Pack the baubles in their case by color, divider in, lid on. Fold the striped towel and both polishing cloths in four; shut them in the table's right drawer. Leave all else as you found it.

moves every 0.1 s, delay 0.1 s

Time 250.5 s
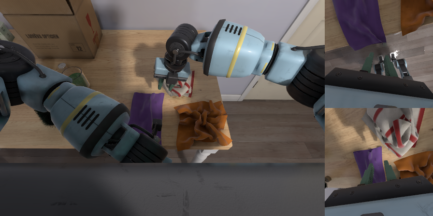C558 R501616346479597508598521501030e577554302 L488628282501597525586512450030e423552304 E500558

L494509499506514500500e498499500
L494509499506514500500e497500499
L495508499506513499500e497500499
L495508499506514499500
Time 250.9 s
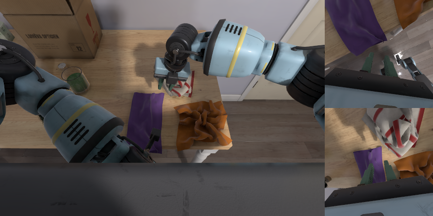C558 R501616347479597509598521501030e577554302 L485632282508594532574517434030e422552304 E500558

L494508500506514500500
L494507500506514500500
L495507499506513499500e491507497
L495506499507513499500e485512495
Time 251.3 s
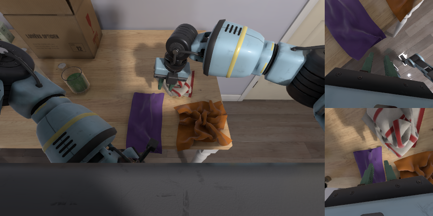C558 R501616346479597508598521501030e577554302 L483636281516591538558523422030e420553303 E500558

L494505499507514500500e483515493
L494505500508512502500e486516493
L494505500510509503503e491519492
L494504501511509504500e493519492
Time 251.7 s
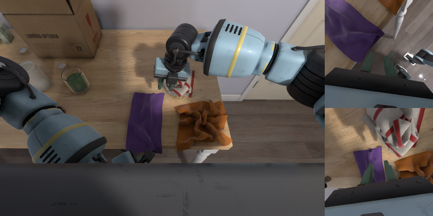C558 R501615346479597509598521501030e577554302 L480638281522586546543534416033e414560300 E500558

R500501500 L493504501512509504500e493520492
L493504501512508504500e493520491
L494504500511508504500e493518490
L494504500511509504500e492516490
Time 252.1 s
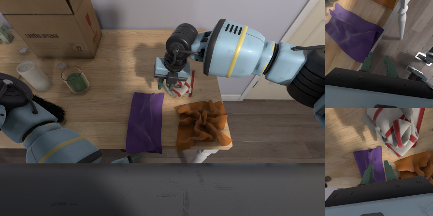C558 R501615347479597509598521501030e577554302 L478639281523579557529550419033e411568296 E500558

L494503500512509504504e491516489
L494502500512509504500e490514489
L493502500511509504503e489512489
L493502501511509504500e487511489
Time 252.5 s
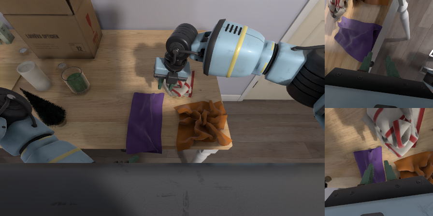C558 R501616346479597508598521501030e577554302 L475641281527570566515565426039e406574292 E500558

L493501501512508504500e487510488
L492500501512508504500e486508488
L492499501512508504504e484507487
L491498501513506502500e482509485
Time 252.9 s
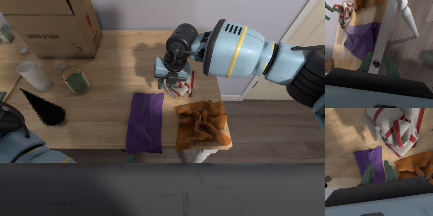C558 R501616346479597508598521501030e577554302 L471641282532559574501578438043e400578287 E500558

L490497502514504500504e482511482
L488496502515502499500e482511480
L487495502516502498503e482509480
L487494502516502498500e482507480
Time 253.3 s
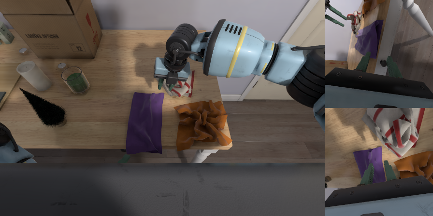C558 R501616347479597509598521501030e577554302 L466639283536541584500590457050e392582278 E500558

L487494502514502499500e483506481
L492496501509501500500e489503488
L497499500
L500499501
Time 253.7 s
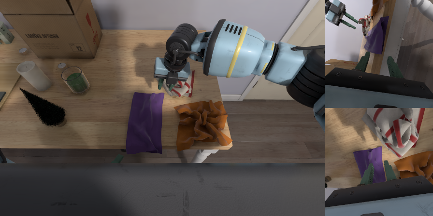C558 R501615347479597509598521501030e577554302 L463637283538529588499595469050e387583273 E500558

hold
hold
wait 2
R498501499500501501500
R495502497499502503500
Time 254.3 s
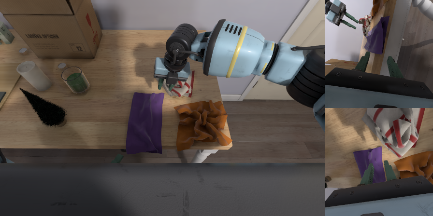C558 R501616346479597509598521501030e577555302 L463637283538529588499595469050e387583273 E500558

R493504494498502505500e502502499
R490505492498503506500e503502499
R486506489497505508500e504504498
R483507485495506511500e505507497
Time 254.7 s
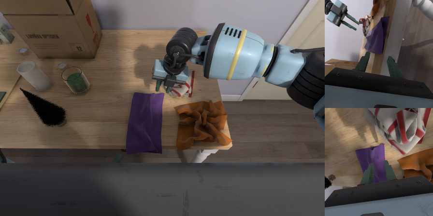C558 R497618344472596507596529496030e578556301 L463637283538529588499595469050e387583273 E500558

R481505484494508512500e506508497
R479506481493509514500e506509496
R477505479491510515500e507510495
R476503476489511517500e508511495
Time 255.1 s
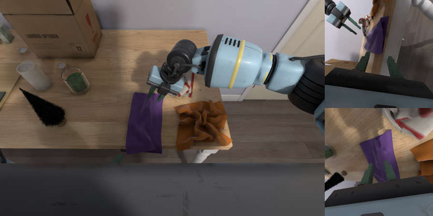C558 R488620336454589503587545481030e581560300 L463637284538529588499595469050e387583273 E500558

R476503473487512518500e509513494
R475498472485514519500e509512493
R475495472483516519500e509513493
R477494472481517520500e510515492
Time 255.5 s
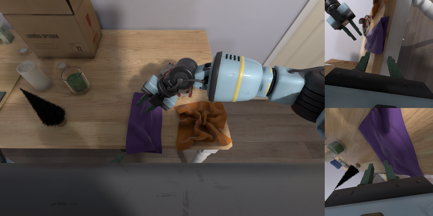C558 R477620325432573497566560455030e584565297 L463637284538529588499595469050e387583273 E500558

R479490472478517521500e511515491
R482486473476518521500e510514490
R486485475473519521500e511515489
R489483478471519521500e511515488
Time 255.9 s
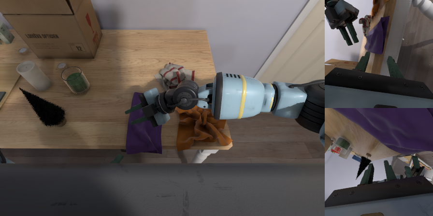C558 R468615313412547498530553421030e589571293 L463637283538529588499595469050e387583273 E500558

R493483482470519520500
R497482486469520520500
R503484488467521520500e512516486
R508486492466521520500e512515485
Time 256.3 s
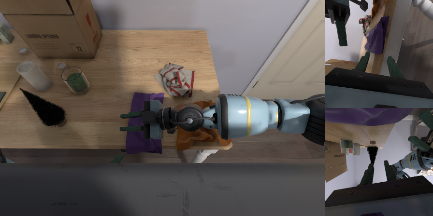C558 R466608306403520510492514401030e593577288 L463637283538529588499595469050e387583273 E500558

R512488496466521520500e511514485
R516491498467521519500e510514484 L500500500
R520496499466522518500e510513484
R524501500467521518500e510512485
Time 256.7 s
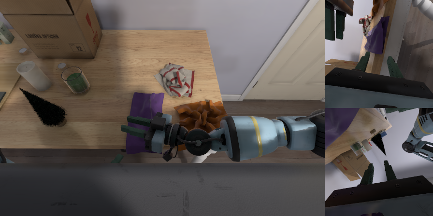C558 R473603304407503536466458416030e598582281 L463637283538529588499595469050e387583273 E500558

R527505500469521517500e509511486
R529508500470522516500e509510486
R531511499471522515500e508508486
R533514497473521513500e508507486
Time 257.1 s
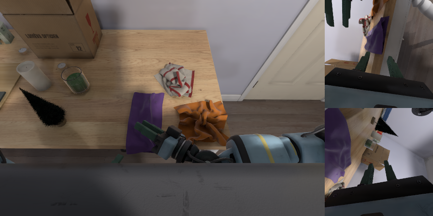C558 R485606304422505563462417459030e602586275 L463637283538529588499595469050e387583273 E500558

R533515494475520512500e508507487
R533516493477520511500e507507487
R532516491479520510500e506506488
R532516489481519508500e506505489
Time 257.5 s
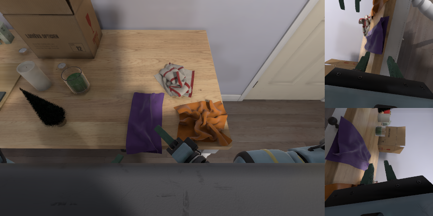C558 R499613301442519579473404503030e606589269 L463637283538529588499595469050e387583273 E500558

R530514489484517507500e506504490
R527513489486516506500e505504491
R525511488487514505500e504503492
R522510488489513504500e503503493
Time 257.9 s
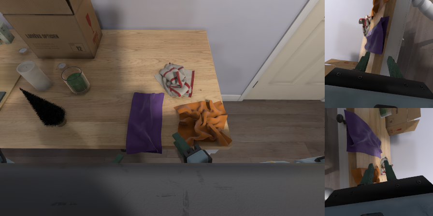C558 R512619296460534585488406532030e609590265 L463637283538529588499595469050e387583273 E500558

R519508490491511503500e502503494
R515507491493509502500e502502495
R512506493495507501500e501501496
R508503495497505501500e501500497
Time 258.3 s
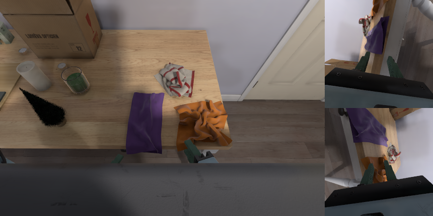C558 R520622291472543586498411545030e609591263 L463637283538529588499595469050e387583273 E500558

R504502497498503500500e501501499
R502501499499501500500e500501500
hold
hold
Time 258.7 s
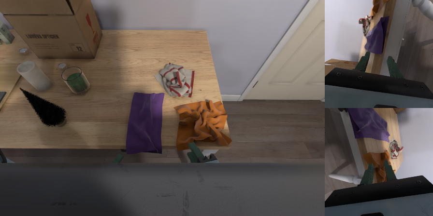C558 R522623290475545585500412547030e610591262 L463637283538529588499595469050e387583273 E500558

hold
R486506492503498501510 L500501500500499500503
R473513484506497501520 L501502500501499500505e498505493
R467517484507497501500 L502502501501499500500e497507491
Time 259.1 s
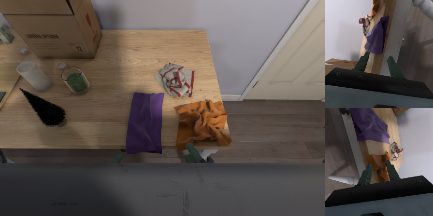C558 R516626287472541587500410543050e604596261 L463637283537528589500595470055e387584272 E500558

R467517489507497501505 L501503501501499500503e498506492
R466519495507497501500 L502503502501499500500e499506493
R465520500507497501505 L503503503501499500500e500506493
R467518502506498501500 L503504503501499500500e501506493
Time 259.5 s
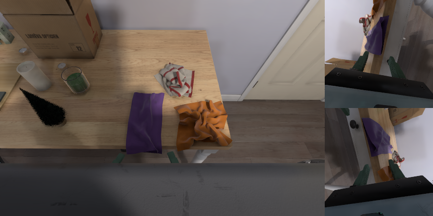C558 R501634284468531590500406533060e590605261 L464639284536527590500596471058e386587269 E500558

R472513504506498501500 L503503505501499500500e501505494
R480508505504498501500 L504501507e500504496
R487503508 L505500509500500500503e499502496
R491500512 L506500512e498501495
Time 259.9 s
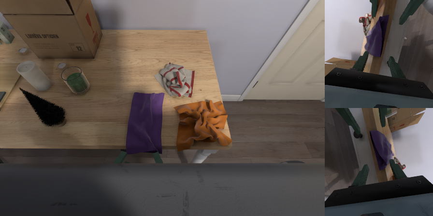C558 R492638287466525591500404527060e581608261 L466639287535526590500596472060e386588267 E500558

R494500515 L505500514e497501494
R496500517 L505501516e496502493
R497499518 L505499518e497502494
R498500512 L503499512e498501497
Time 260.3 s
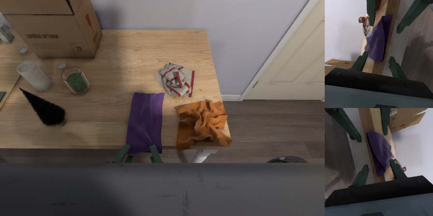C558 R490638294466525591500404527060e580606265 L468640294535526590501596472061e385589264 E500558

hold
hold
hold
R500498500500500500485 L500498500500500500484
R500496500500500500470 L500497500500500500469
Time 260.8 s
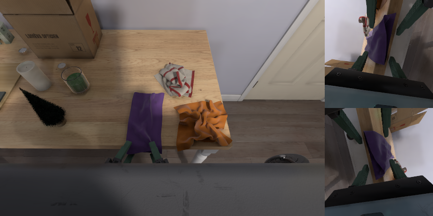C558 R489638295466526590500404527059e580606265 L469639295535526590501596472058e384589264 E500558

R500495500 L500496500
R500495500500500500484 L500495500500500500485
R500496501 L500496501
R500497501500500500490 L500497501500500500491
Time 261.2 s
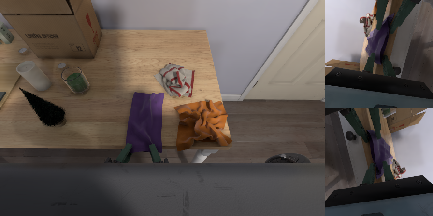C558 R489636295466526590500404527021e580605265 L469637295535526590500596472022e384588264 E500558

R500497501500500500490 L500497501
R500498501 L500497501
R500499501
hold
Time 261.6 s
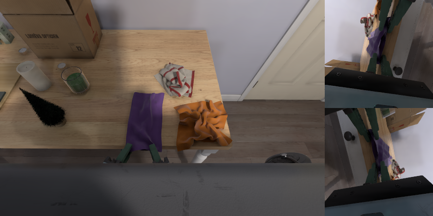C558 R489635296466526590500404527011e581605266 L469636296535526590500596472013e383588264 E500558

R500500500500500500494 L500500500500500500493
R500500500500500500494 L500500500500500500493
hold
hold
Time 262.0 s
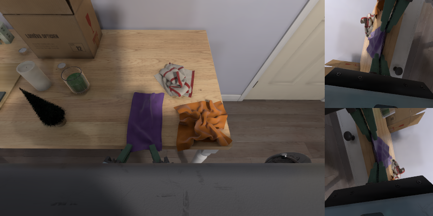C558 R489635296466526590500404527004e581605266 L469636296535526590500596472004e383588264 E500558

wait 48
R500493504497500500500 L500493504498500500500
R500486508494500500500 L500486508495500500500
R500484511493500499500e503490512 L500484512493500500500
R500485512493500499500e503489513 L500485512492500501500
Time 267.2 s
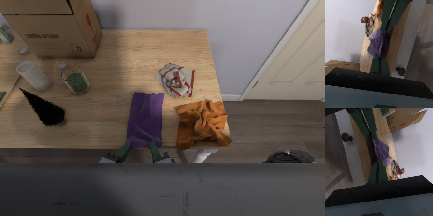C558 R489630299466532588500406534004e582603269 L469632299535532588500594466004e381584266 E500558

R500484513492501500500e503489512 L500484513492500500500
R501484514491501500500 L500483513491500500500
R501484515491500500500 L500483514491500500500
R500483516491500500500 L501484515491500500500
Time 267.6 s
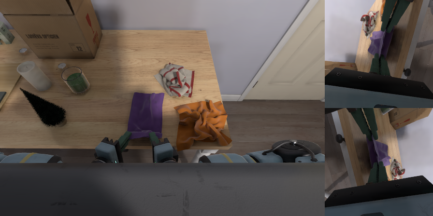C558 R490623305466543584500411546004e583598274 L469625305535543583500589454004e378576270 E500558

R500484516491500500500 L500484517491500500500e497478513
R501485516490500500500 L500484517491500500500e497476514
R501483518489500500500 L501483518489500500500
R501483519487500500500 L501483518487500501500
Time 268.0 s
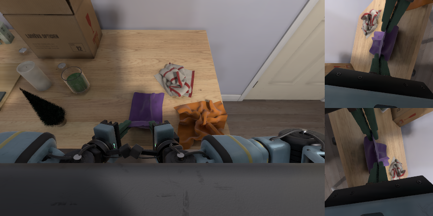C558 R490616312466555576500419559004e584593280 L469617312535555576500581442004e377566275 E500558

R501483520486500500500 L500483519486500501500
R501485520486500500500 L500485519486500500500
R501488519486500500500 L500488520486500500500
R500492518486500500500e499482513 L500493519486500500500
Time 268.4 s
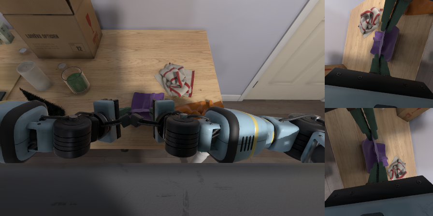C558 R490610320466570563500433574004e585585286 L469611320534569563500567426004e377554280 E500558

R500498518486500500500 L501498518486500500500
R501503518486500500500 L501502517485500500500
R501506516486500499500 L501505516485500500500
R501506516486500499500 L500506515486500500500
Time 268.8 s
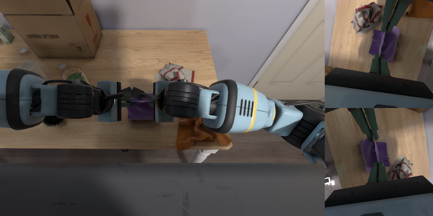C558 R490610328466581547500450586004e583580290 L470611328534581547500550413004e379546284 E500558

R501507516486500500500 L500508515486500501500
R501508515487500501500 L501509515486500501500e514489513
R501509514487500500500 L501509515487500500500e514491512
R501510514487500500500 L501510514488500500500
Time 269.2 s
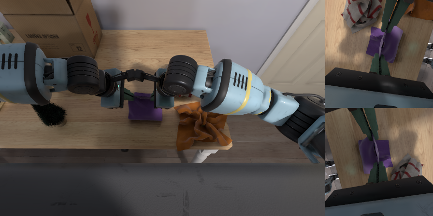C558 R491614335466589529500469595004e580578292 L470615335534589530500531405004e385542289 E500558

R501511514488500500500 L500511513488500500500
R501513514488501500500 L500513514487500500500
R501513514488501500500 L501514514488500500500
R501514514488500500500 L501514514488500500500
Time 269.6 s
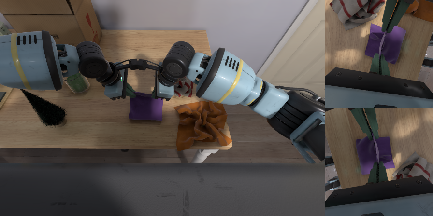C558 R491619341466593512501487599004e575577294 L470620341534593513500513401004e392544294 E500558

R501515514488500499500 L501514514487500500500
R501515514487500499500 L501516514486500500500
R501516514486500500500 L500517514486500500500
R501517514487500500500 L500517513487500501500
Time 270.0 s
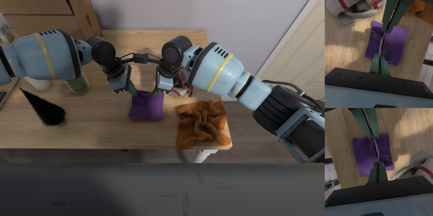C558 R491626347466594493500507600004e565575296 L471627347534594493499493400004e402551298 E500558

R501515511489500500500 L501515511490500501500
R501511508492500500500 L500512508492499500500
R501511507493501499500 L499511507492499500500
R501510507493501499500 L500510506493500500500
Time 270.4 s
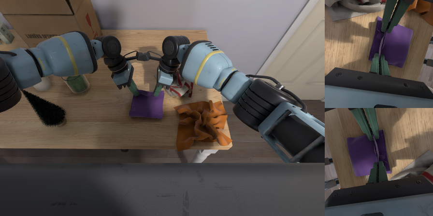C558 R492632351465592480500522598004e551571298 L471633351534592479500478402004e414557301 E500558

R501507504 L500507504496500500500
R501503501499500500500
R501501500
hold
